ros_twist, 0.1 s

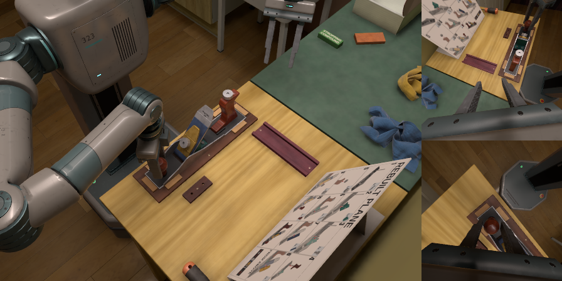R 419 -103 62, 0 0 -100, -66 75 0, 51. L 471 323 193, 25 -44 -86, -87 -50 0, 58. Base. Camera 906 -346 959, -41 37 -83, 70 71 -3

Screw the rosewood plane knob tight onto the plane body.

right_twist: {linear: {x: -0.009, y: -0.002, z: 0.002}, angular: {x: 0.00, y: -0.01, z: 1.57}}
right_gripper: {position: 0.051}
left_twist: {linear: {x: 0.000, y: 0.000, z: 0.000}, angular: {x: 0.00, y: 0.00, z: 0.00}}
left_gripper: {position: 0.058}
cmd_vel: {linear: {x: 0.000, y: 0.000}, angular: {z: 0.00}}
